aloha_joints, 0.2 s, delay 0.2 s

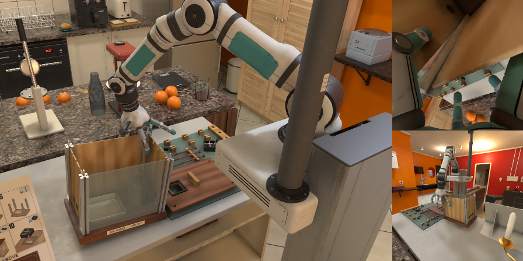R joints -27 57 81 -11 53 45, 589 227 193, -9 -23 -97, 98 -19 -5, 127, tips 0 -73 147, 113 -37 129, 42 57 147, -42 57 147, -113 -37 129. Torso joints 984. Base. Camera -428 679 935, 70 -48 -53, -54 -84 5
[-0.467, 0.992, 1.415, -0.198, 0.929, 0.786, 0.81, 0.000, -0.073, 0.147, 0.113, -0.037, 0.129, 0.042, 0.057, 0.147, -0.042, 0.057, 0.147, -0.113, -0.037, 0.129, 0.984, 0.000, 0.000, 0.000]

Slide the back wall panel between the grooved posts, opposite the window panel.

[-0.482, 0.989, 1.438, -0.260, 0.903, 0.799, 0.71, 0.000, -0.056, 0.148, 0.113, -0.037, 0.129, 0.042, 0.058, 0.147, -0.042, 0.058, 0.147, -0.113, -0.037, 0.129, 0.984, 0.000, 0.000, 0.000]
